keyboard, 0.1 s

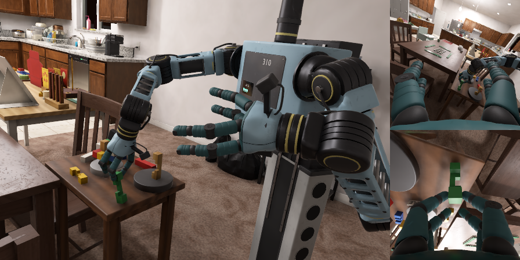R -205 404 788, -28 95 13, -43 0 -90, 20, tips 19 -18 131, 19 19 131, -19 15 130, -19 -15 130. L 25 126 470, -88 7 47, 42 -36 84, 112, tips 19 66 131, 19 -66 131, -19 -66 131, -19 66 131. Base. Camera 1251, 3 30 95, 99 -11 0

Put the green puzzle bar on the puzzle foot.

R> r1 x17 thumb 0 7 -3 index 0 -11 -5 middle 0 -11 -5 ring 0 11 -5
